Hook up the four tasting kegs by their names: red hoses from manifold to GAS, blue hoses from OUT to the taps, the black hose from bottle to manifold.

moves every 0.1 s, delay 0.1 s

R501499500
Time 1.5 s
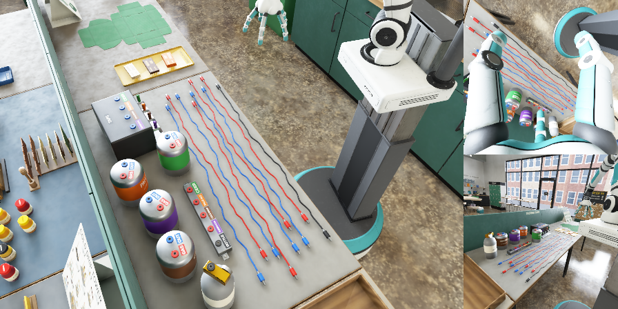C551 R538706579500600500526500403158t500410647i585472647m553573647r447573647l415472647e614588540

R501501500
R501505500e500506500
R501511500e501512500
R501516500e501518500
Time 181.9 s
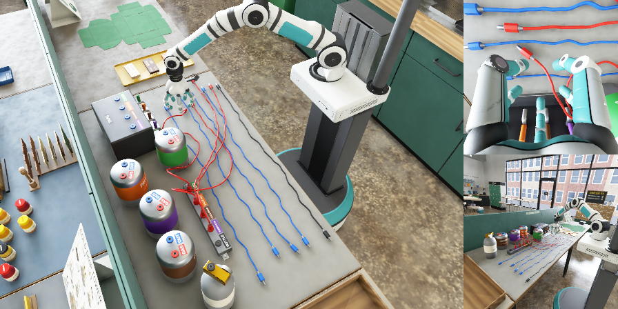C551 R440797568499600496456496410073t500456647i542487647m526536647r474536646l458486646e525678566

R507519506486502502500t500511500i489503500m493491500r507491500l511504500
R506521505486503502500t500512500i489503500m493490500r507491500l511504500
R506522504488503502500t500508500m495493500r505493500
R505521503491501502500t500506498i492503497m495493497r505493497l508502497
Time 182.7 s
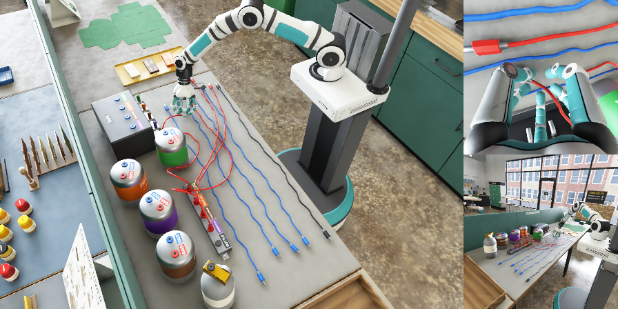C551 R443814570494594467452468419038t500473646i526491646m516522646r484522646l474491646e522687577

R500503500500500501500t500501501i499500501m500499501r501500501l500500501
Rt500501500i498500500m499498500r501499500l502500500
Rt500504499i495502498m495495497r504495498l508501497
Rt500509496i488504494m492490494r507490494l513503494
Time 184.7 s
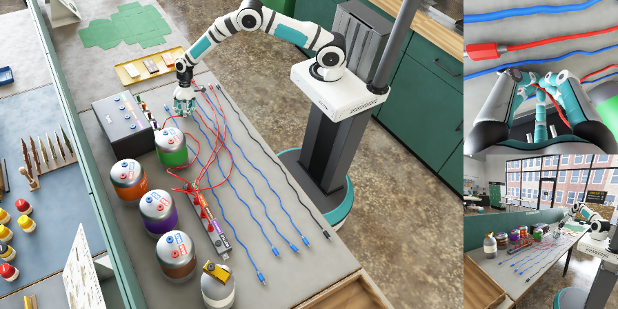C551 R443817570493594467452468419016t500483644i508497640m510512644r491513644l485495644e521689578

R501488500
R501481500
R501478500
R502482500
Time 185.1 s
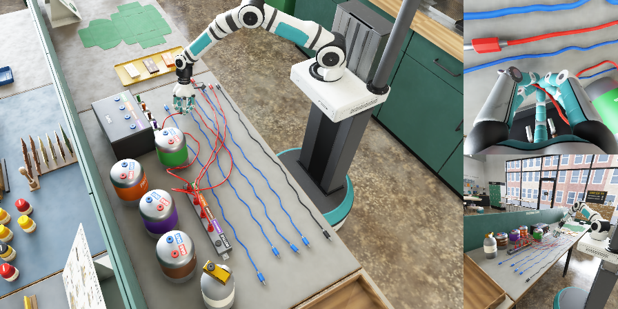C551 R443811570493594467452468419015t500483644i508497640m510512644r491513644l485495644e522685577

R502488500
R501493500
hold
hold
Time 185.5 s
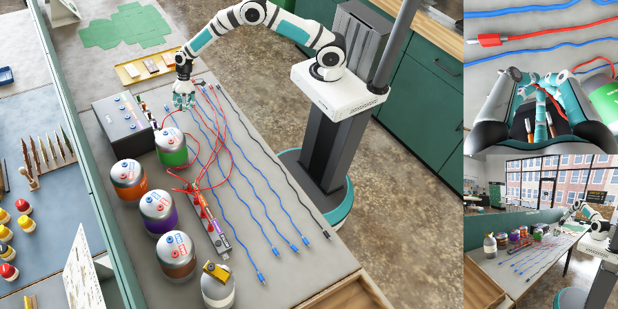C551 R443807570493594467452468419015t500483644i508497640m510512644r491513644l485495644e524682577

hold
R503490500502502500500
R505479500504505501500
R508470497507510504500i499500500
R510466493511514506500t500507497i498501500m493493495r505492495l509504495
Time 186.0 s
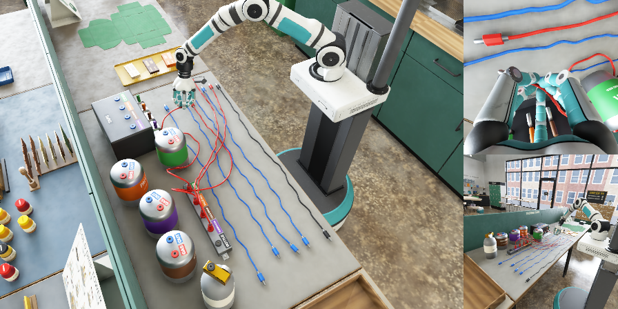C551 R444801571490595471447470420015t500483644i508497640m510512644r491513644l485495644e526677576

R511462487511517510500t500509495i495502497m492490493r507490493l512504493
R511460482510518513500t500511494i493503495m490488491r508488491l515505491
R511463479506517515500t500513493i491503494m488486489r510485489l517506489
R509467477503514516500t500514492i489504492m487485487r511484488l519507487
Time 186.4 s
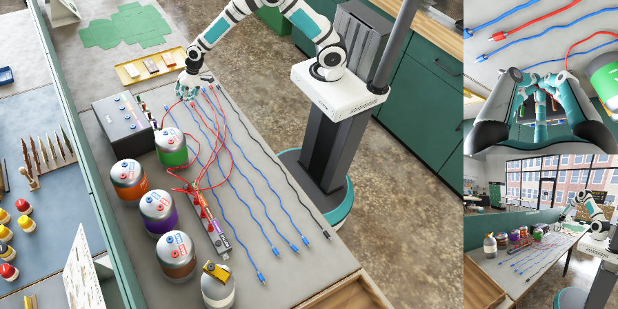C551 R448785565469595491433472431012t500485644i507497639m510510643r493512643l486495643e539658567

R509469474499513516500t500508496i496502498m491491494r506490494l512505494
R509469469494512519500t500504498i500501501m494496497r503494497l507503497
R509472469491511519500
R507478472490508515500t500506497i498501499m493495495r505492496l509504495
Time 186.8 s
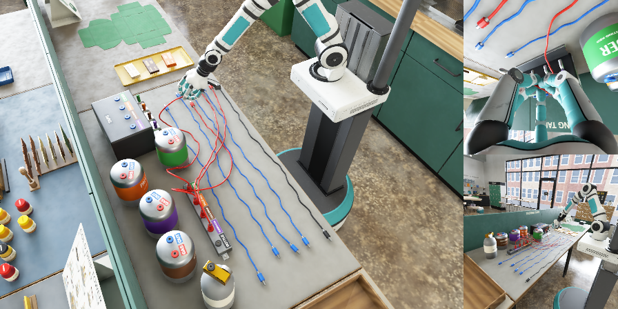C551 R451771552444582496431450447011t500486644i507497640m510508643r493511643l486495644e554645560

R505482474490505513500t500505498i499501500m493496496r504493497l508503496
R504482471488504513500
R505481465484505515500r504493496l509503496
R505481460481504516500t500506497m492495496
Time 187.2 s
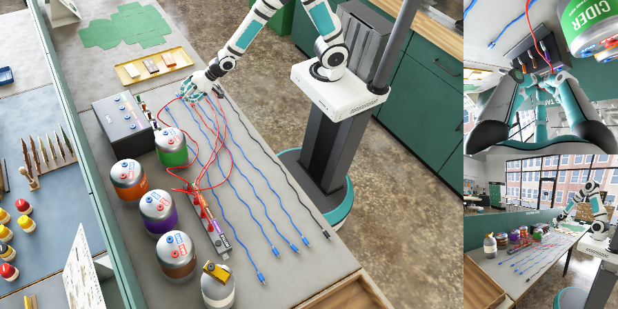C551 R452762539427567489440429463011t500486645i507497640m510508644r493511644l486495644e561641557

R503481459479503516500t500507496i497502499m491494495r505492495l511504494
R501483459478502515500t500509495i494503497m490491493r507489493l514505492
R499487459478500514500t500511493i492504495m488489490r509487491l517506490
R497490459477499513500t500513492i489504493m486487488r511484489l519506488
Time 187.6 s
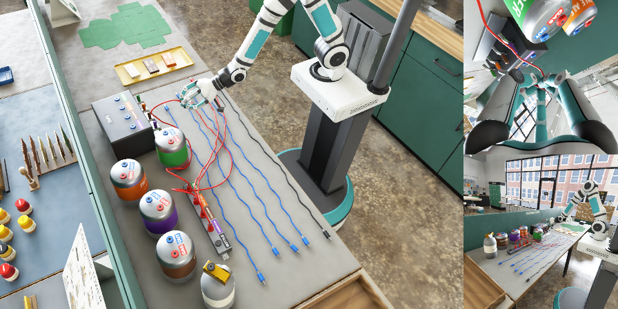C551 R453754520413543475458410492011t500486645i506497640m510508644r493511644l486495644e562642552

R494493460476498512500t500515490i487505490m485485485r512482486l521507485
R489498462476498511500t500517489i485506488m484483483r513480483l523508483
R485503466477498510500
R483507472480498509500t500516490r513480484
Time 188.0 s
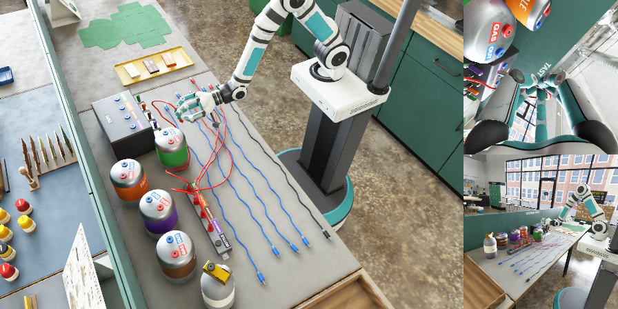C551 R448752502409516463473407525009t500488644i506497640m509508644r493511643l487495644e551650543

R484510480485498507500
R486510488490498505500
R491507494
R495504498
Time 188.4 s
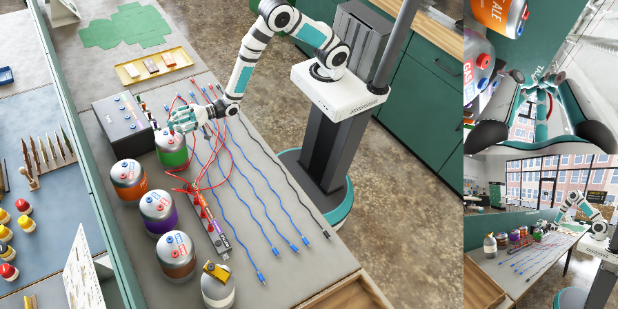C551 R441756493409500459481412543009t500488644i506497640m509508644r493511643l487495644e540663536

hold
hold
hold
hold
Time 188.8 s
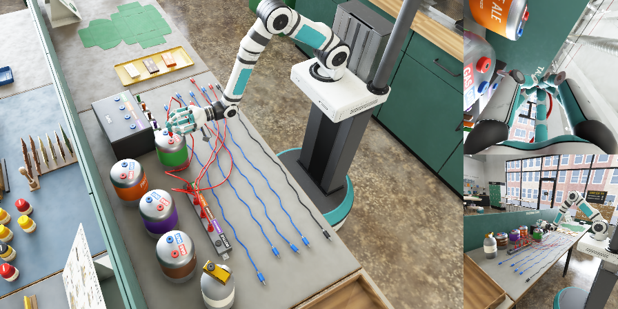C551 R441757493409500458481412543009t500488644i506497640m509508644r493511643l487495644e538665536

Rt500513491i487505490m485485486r511482486l521507486
R500499502t500507496i494503497m490491493r507489493l514505493
Rt500504498i498501500m493495496r504493496l509503496
R500499502i498502499r504492495l510503495
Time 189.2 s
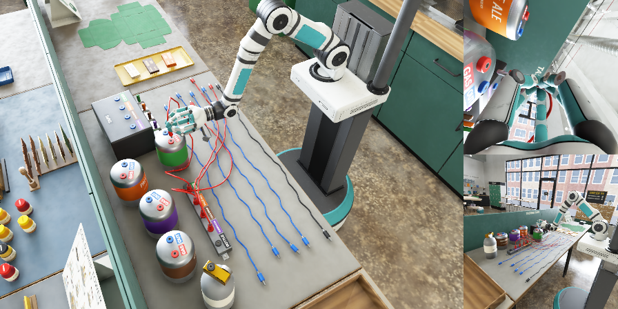C551 R440757493409500458481412543009t500488644i506497641m509508644r493511644l486495644e538665536

Rt500505497r505492495
Rt500506497m492494495
hold
hold
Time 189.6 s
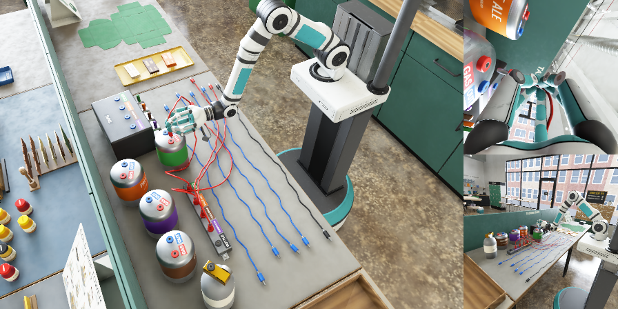C551 R440757493409500458481412543009t500487645i506497641m509508644r492511644l486495645e538665536

Rr506492495l511504494
hold
Ri497502498
hold
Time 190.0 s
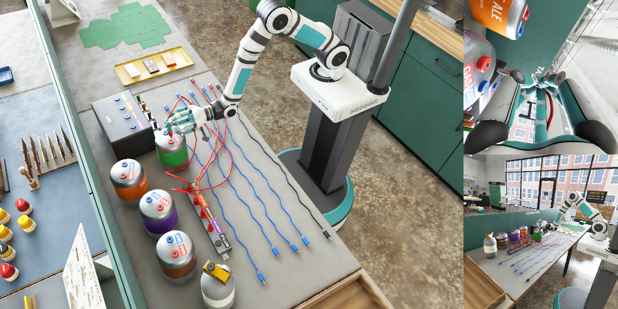C551 R440757493409500458481412542009t500487645i506497641m509508644r492511644l486495645e538665536

hold
hold
hold
hold
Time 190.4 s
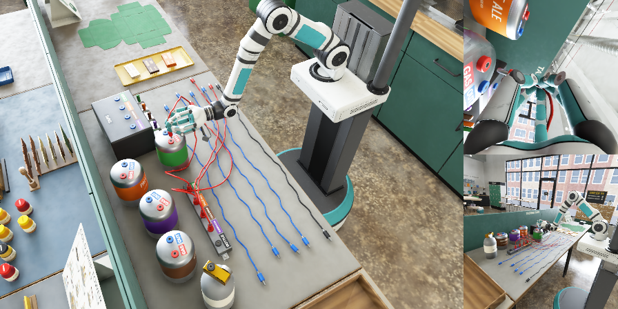C551 R440757493409500458481412542009t500487645i506497641m509508644r492511644l486495645e538665536

hold
R500500501
R498503501
R496506502
R497507502
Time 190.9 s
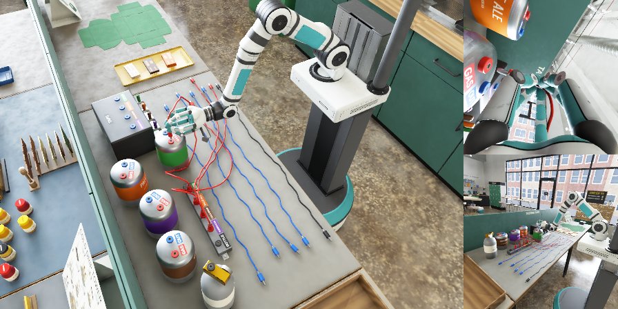C551 R439759493409500458481412542009t500487645i506497641m509508644r492511644l486495645e537666536

R499506501
R500506501
R501506501
R503507501
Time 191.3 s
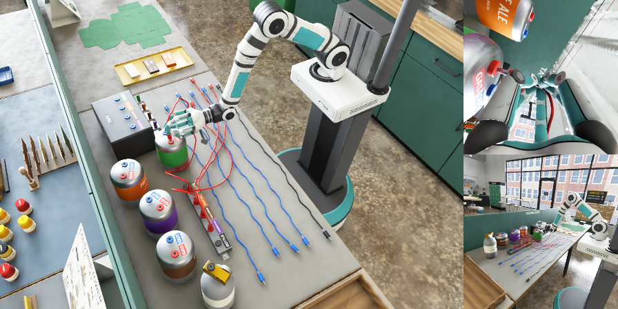C551 R439761493409500458481412542009t500487645i506497641m509508644r492511644l486495645e536668535

R505508500
R504506500t500507496i495502498m491493494r507490494l513504494
Rt500509494i492503495m489490491r508487491l515505491
Rt500511493i490503493m487487489r510485489l518506489
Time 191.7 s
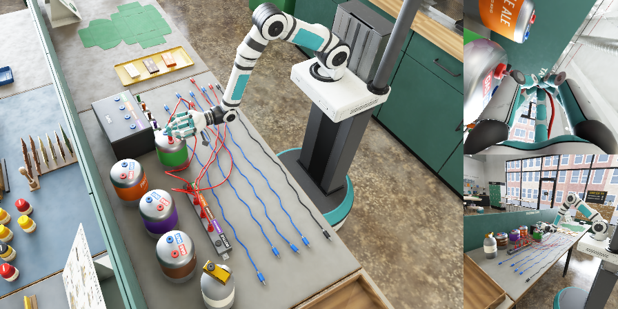C551 R440763493409499458481412543010t500488645i506498641m509508645r493511644l486496645e535670535

Rt500513492i487504491m486485486r512483487l521506487
Rt500499502i509497505m500504502r497503502l497499502
R500503501t500502499i501499502m495497498r502496498l505501498
R499504500t500510494i491503495m488488490r508486491l516504491
R501504500t500517488i480507485m481478480r516477481l527506481
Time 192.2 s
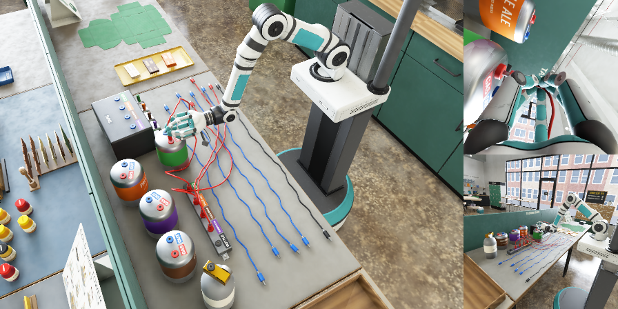C551 R440763493409499458481412543012t500489645i508497642m510510646r491513645l485497645e534670534

R505504500t500517488i480506485m482478480r516477481
R505502502
R503501504
R500502505
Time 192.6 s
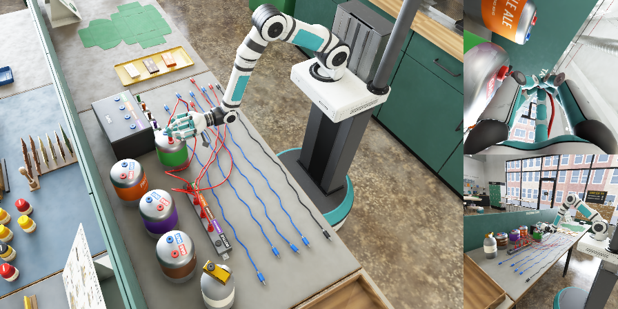C551 R440764492409499458481412543008t500490645i506498642m509509645r493512645l487497645e534671534

R499502504
R499502501t500502499i499500500m495496497r502494497l506500497
R500502499t500510494i490503493m488487489r508486490l516504490
Rt500517489i481506485m483480481r514478482l525506482
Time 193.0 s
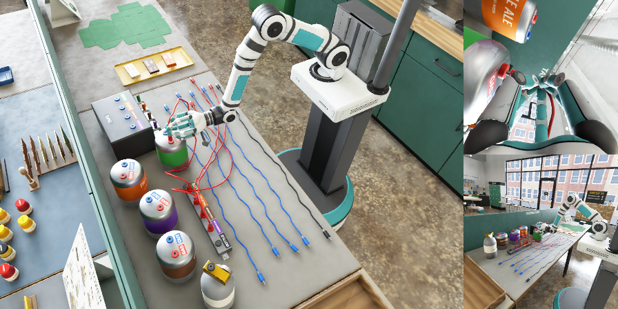C551 R440764493409499458481412543009t500489645i506498642m509509645r493512645l487497645e534671535

hold
R502501501
hold
R502502501501500498500
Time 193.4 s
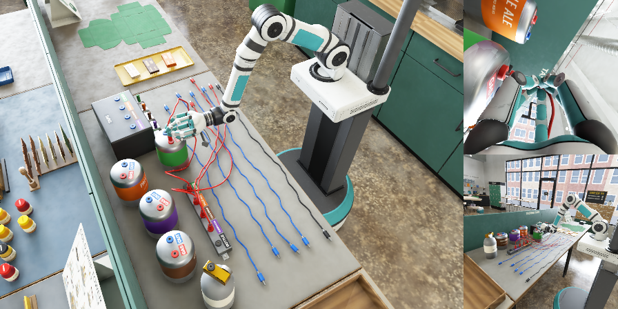C551 R440764493409499458481412543008t500490645i506498642m509509645r493512645l487497645e534671534

R502506501504500493500
R502511500508500487500
R502515500510500483500m483479481
R503518501510500482500
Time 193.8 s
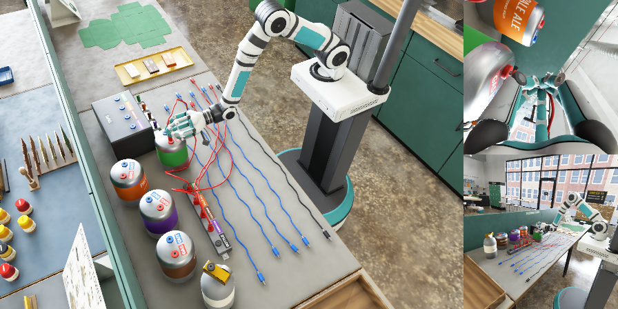C551 R439765492410513459471411536008t500491644i506499642m509509645r493513645l487498644e536667535

R503521501509500482500
R503522502509500483500
R504523502508500485500m482477480
R505525503507500487500r513475481l525501484
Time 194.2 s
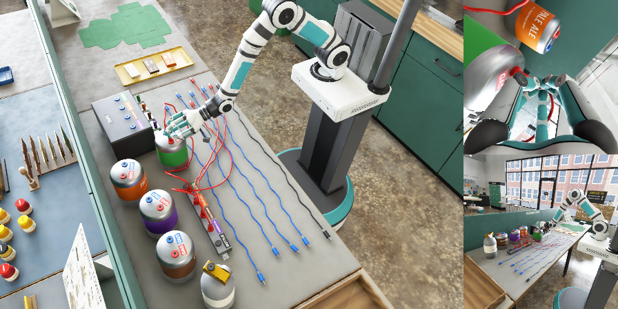C551 R439768492415535462454415526009t500494643i506502641m509511646r494515645l487502643e542661537

R507525505
R509523506502500494500m481476478r513474481
R507515505
R505508504m481475478l523496486
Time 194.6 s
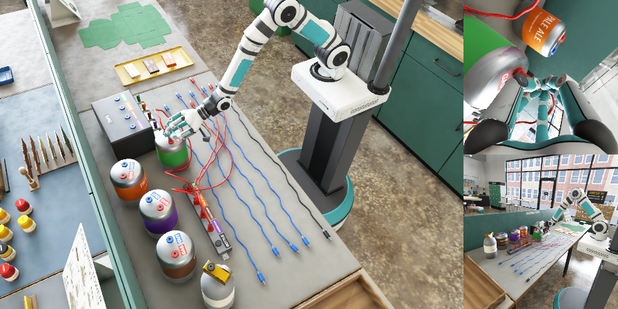C551 R439769491417541463449417522009t500495642i506503641m510512647r495516645l489506642e543659537

R505508504
R505509504
hold
hold
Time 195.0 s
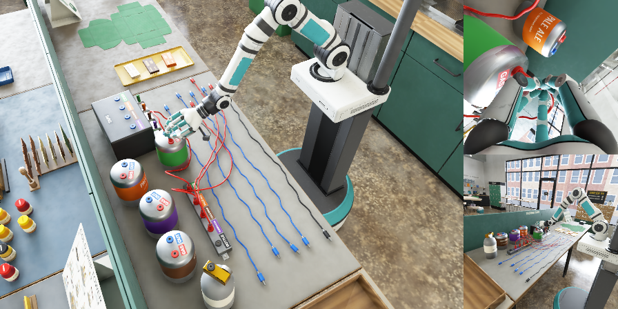C551 R439768491418543463447418522009t500494643i506502641m510511647r494515645l489504642e544657538

Rl523498485
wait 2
R505504504t500508494i485502490m484480482r511478485l518500489
R505498504t500490500i505495500m496497493r499494495l498496498
R505497504t500473503i528488505m511518499r485514501l477485504
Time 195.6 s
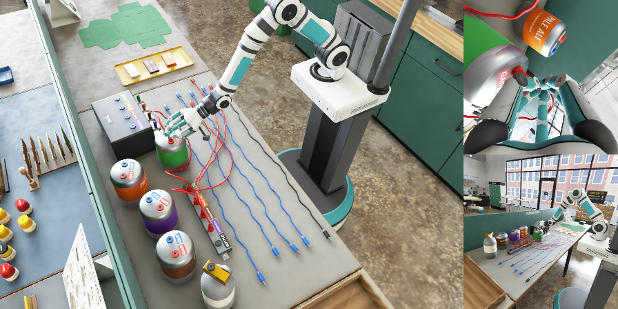C551 R439768492418544463447418522009t500494643i506501641m510511647r494515645l489504642e545657538

R505498504t500469503i536486506m516527501r479522502l469483504
R507498504t500466503i535488506m518530503r479525503l468482504
R508496504t500481501i519493502m511517501r488515501l482492501
R515497507t500492500i507497500m504506500r496506500l493497500
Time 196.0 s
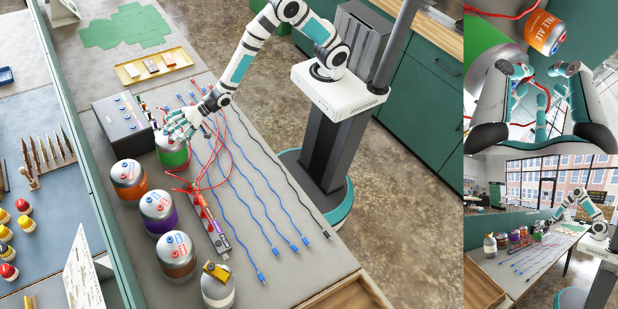C551 R441767493419545463446419522061t500462646i536489646m523531646r477531647l463488646e547655539

R522497510l500501500
R528495514t500501500m499499500l501501500
R534495517
R540495519r500499500
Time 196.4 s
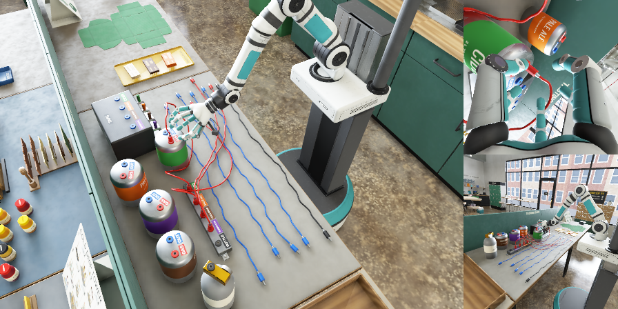C551 R450765497418545463446419522076t500454646i543486646m527537646r473537646l457486646e551651541

R543493521501500500500
R539486522505498500500
R532480524510497501500
R525474531516495503500
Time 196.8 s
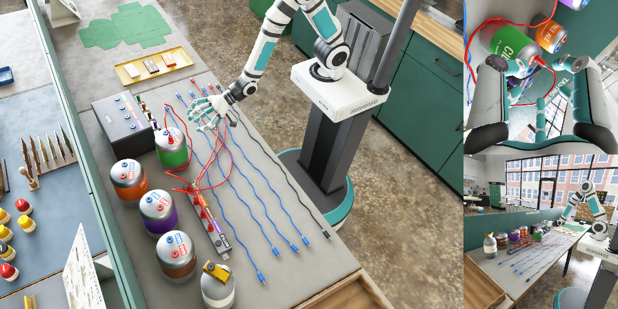C551 R468761505419546464445418518075t500455646i543486646m526537646r473536646l457486646e562642546

R518470537522494504500
R512470543525494504500
R506473547525495503500
R502479551525496501500
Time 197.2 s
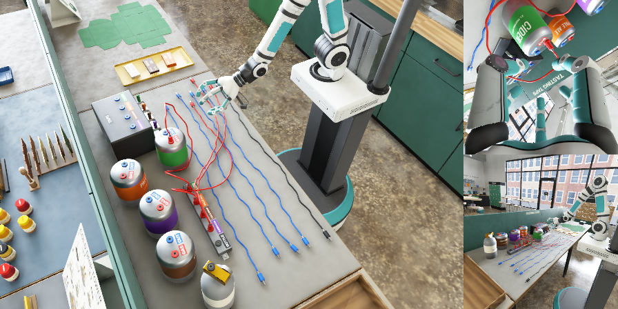C551 R476749521419551472450414488075t500455646i543486646m526537646r473536646l457486646e582633556

R499484554526496499500
R497491556526496497500
R496498556525496494500
R495504553522496491500
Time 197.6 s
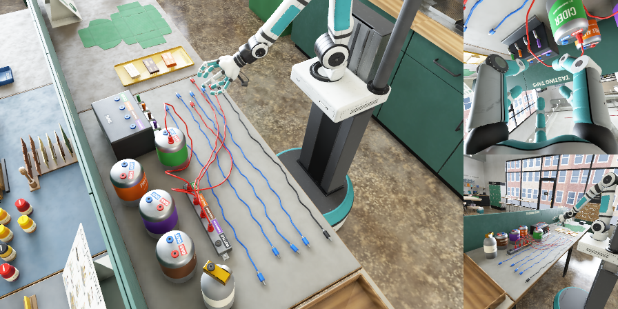C551 R477743544421560488452426453075t500455646i543486646m526537646r473536646l457486646e595631561

R495508550520495490500
R496514549519493488500
R497519550518492486500
R497521546515492486500
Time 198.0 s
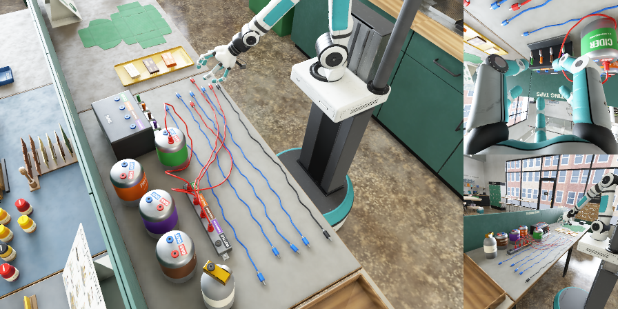C551 R476747565431573502448452429075t500455646i543486646m526537646r473536646l457486646e592631563

R498519537511492487500
R499517531508492488500
R500520530508491488500
R500527534508488485500
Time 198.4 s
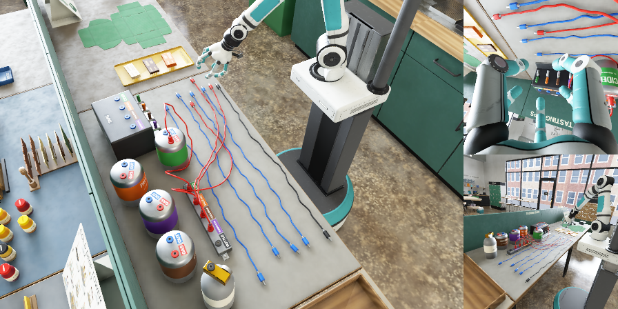C551 R475756582446584508451476416075t500455646i543486646m526537646r473536646l457486646e582633566

R500533537508485483500
R500536536506484482500
R501538533505483482500
R502539530503481483500
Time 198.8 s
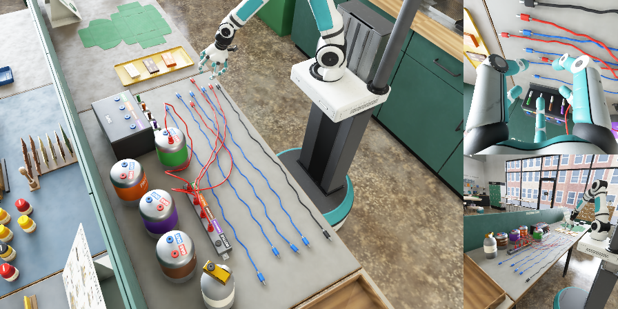C551 R476771597467594508467496406075t500455646i543486646m526537646r473536646l457486646e566639573

R502540527501481484500
R502540524499481485500
R502538519498483487500
R502532513498487491500
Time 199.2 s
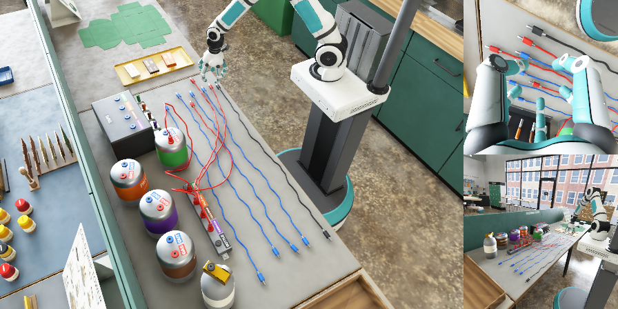C551 R477789609490599503497502400075t500455646i543486646m526537646r473536646l457486646e548652583

R502524507499492495500
R502516503500497498500
R502508501
R501502500
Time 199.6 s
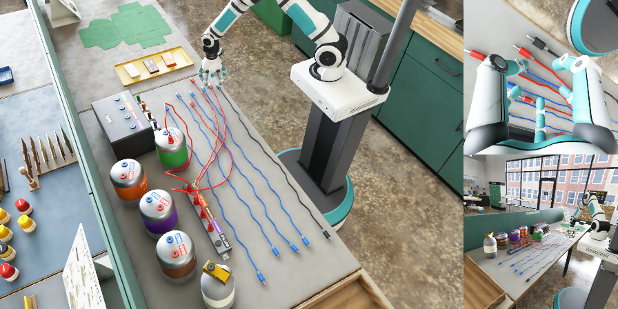C551 R477801613500600500510500401075t500455646i543486646m526537646r473536646l457486646e540662588

R501500499500500500500
R501499499
hold
hold
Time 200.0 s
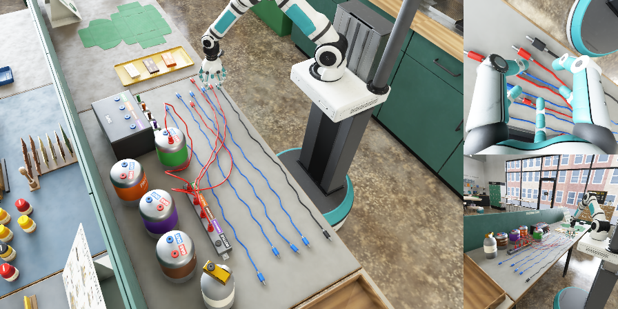C551 R477802613500600500510500401075t500455646i543486646m526537646r473536646l457486646e540663588

hold
R502499499
R502499498
hold
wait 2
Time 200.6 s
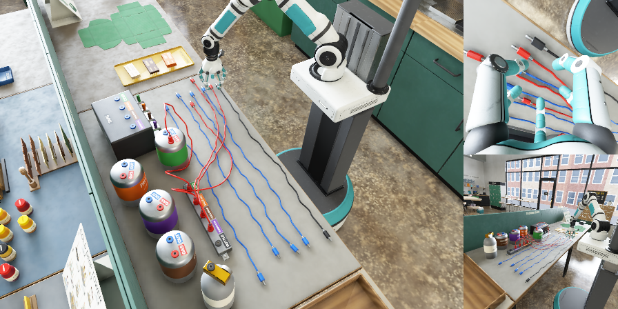C551 R477802613500600500510500401075t500455646i543486646m526537646r473536646l457486646e540662588

R503510505t500502500i498501500m499498500r502498500l502501500
R504522510500501500500t500506500i494502500m497495500r504495500l506502500
R504529511t500509500i491503500m495493500r506493500l509503500
R503529509500501501500t500511500i489504500m494491500r507491500l511503500
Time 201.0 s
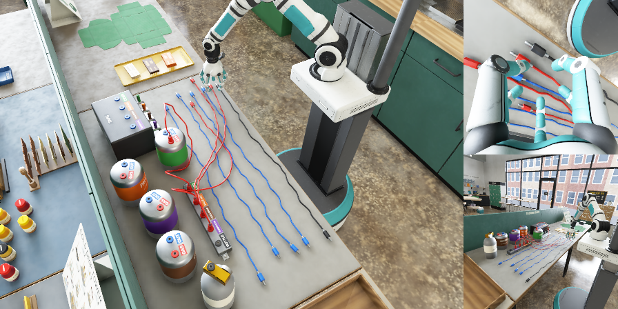C551 R478808615500600500509500400068t500458646i540487646m525534646r475534646l460487646e538665590

R503525506t500511500i489504500m493491500r507491500l511503500
R502518503t500511500i489504500m493491500r507490500l511503500
R502512500t500511500m493491500r507490500l511504500
R501508499t500511500i502498500m493490500r507490500l511504500
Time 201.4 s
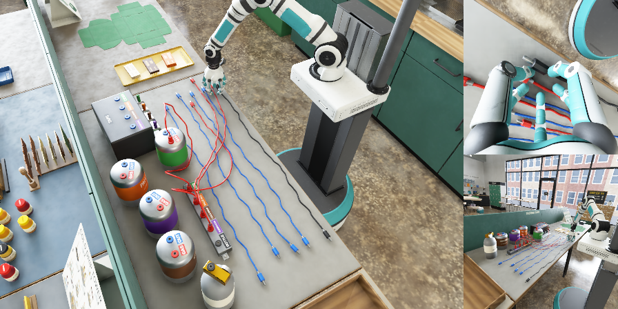C551 R479818618500600500509500400039t500473646i528493646m517523647r484522647l473491647e534673593

Rt500511500m493490500r507490500l512504500
Rt500511500m493490500r507490500l512504500
Rt500505498i496499500m497495497r503495497l506502497
R501504499t500505497i488501498m494493495r505493495l510503495
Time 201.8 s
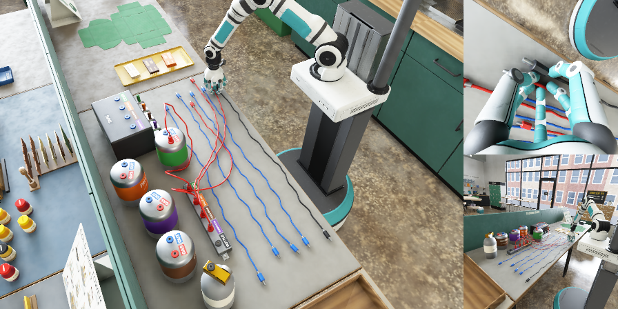C551 R479819618500600500509500400019t500484647i531492645m511515648r490514648l482494648e533674593

Rt500506496i487502498m494492494r506492494l511503494
Rt500506498m494493496r506493496l510502496
hold
hold
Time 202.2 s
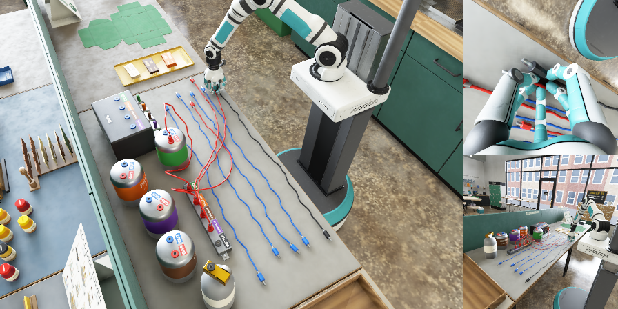C551 R479819618500600500509500400016t500484646i525494644m511513646r492512646l484496646e533674594

hold
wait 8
R501502499
R501498498
R501491497
